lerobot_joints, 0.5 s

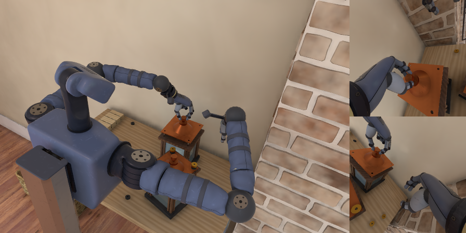R joints 80 85 -58 115 91 -71 12, 477 -366 1204, 5 2 -100, 94 33 6, 38, tips 15 21 124, 24 73 126, 6 74 126, -10 40 66, -21 39 59. L joints 99 9 -91 86 74 -58 39, 553 -137 1149, 4 -4 -100, -70 71 -6, 18, tips 15 -31 124, 23 -63 125, 6 -64 125, -10 -43 56, -20 -38 54. Torso joints 780. Base. Camera -450 -606 1994, 71 36 -61, 51 -86 7
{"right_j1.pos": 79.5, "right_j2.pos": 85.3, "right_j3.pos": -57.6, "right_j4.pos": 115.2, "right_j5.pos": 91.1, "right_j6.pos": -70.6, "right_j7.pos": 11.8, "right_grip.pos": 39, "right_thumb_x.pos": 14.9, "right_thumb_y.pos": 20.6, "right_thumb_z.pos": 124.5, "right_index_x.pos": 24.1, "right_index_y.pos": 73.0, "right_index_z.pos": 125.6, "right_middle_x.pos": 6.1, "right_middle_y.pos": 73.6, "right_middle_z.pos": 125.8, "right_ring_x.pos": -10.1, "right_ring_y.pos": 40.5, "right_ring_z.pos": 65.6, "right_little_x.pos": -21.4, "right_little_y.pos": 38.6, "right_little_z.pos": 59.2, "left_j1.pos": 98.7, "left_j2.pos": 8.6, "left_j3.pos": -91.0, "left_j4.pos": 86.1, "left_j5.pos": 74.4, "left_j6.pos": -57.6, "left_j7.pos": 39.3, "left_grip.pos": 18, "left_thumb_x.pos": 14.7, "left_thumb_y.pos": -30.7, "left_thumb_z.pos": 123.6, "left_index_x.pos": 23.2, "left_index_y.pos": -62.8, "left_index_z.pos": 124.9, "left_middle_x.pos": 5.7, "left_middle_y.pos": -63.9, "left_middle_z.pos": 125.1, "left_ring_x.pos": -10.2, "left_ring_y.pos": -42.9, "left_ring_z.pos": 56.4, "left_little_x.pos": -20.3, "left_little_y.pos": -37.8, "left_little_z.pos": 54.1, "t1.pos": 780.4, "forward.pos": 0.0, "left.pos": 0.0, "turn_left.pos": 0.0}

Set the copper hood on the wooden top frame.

{"right_j1.pos": 79.5, "right_j2.pos": 85.3, "right_j3.pos": -57.6, "right_j4.pos": 115.3, "right_j5.pos": 91.1, "right_j6.pos": -70.6, "right_j7.pos": 11.8, "right_grip.pos": 40, "right_thumb_x.pos": 14.8, "right_thumb_y.pos": 20.8, "right_thumb_z.pos": 124.5, "right_index_x.pos": 24.1, "right_index_y.pos": 73.1, "right_index_z.pos": 125.6, "right_middle_x.pos": 6.0, "right_middle_y.pos": 73.6, "right_middle_z.pos": 125.8, "right_ring_x.pos": -9.6, "right_ring_y.pos": 40.6, "right_ring_z.pos": 65.2, "right_little_x.pos": -20.7, "right_little_y.pos": 38.7, "right_little_z.pos": 58.5, "left_j1.pos": 98.5, "left_j2.pos": 8.6, "left_j3.pos": -91.2, "left_j4.pos": 86.6, "left_j5.pos": 73.9, "left_j6.pos": -57.5, "left_j7.pos": 39.8, "left_grip.pos": 3, "left_thumb_x.pos": 18.3, "left_thumb_y.pos": -65.7, "left_thumb_z.pos": 107.6, "left_index_x.pos": 21.0, "left_index_y.pos": -44.9, "left_index_z.pos": 118.0, "left_middle_x.pos": 5.5, "left_middle_y.pos": -46.8, "left_middle_z.pos": 116.9, "left_ring_x.pos": -10.6, "left_ring_y.pos": -42.4, "left_ring_z.pos": 55.6, "left_little_x.pos": -19.5, "left_little_y.pos": -37.8, "left_little_z.pos": 54.5, "t1.pos": 780.5, "forward.pos": -0.1, "left.pos": 0.0, "turn_left.pos": 0.0}
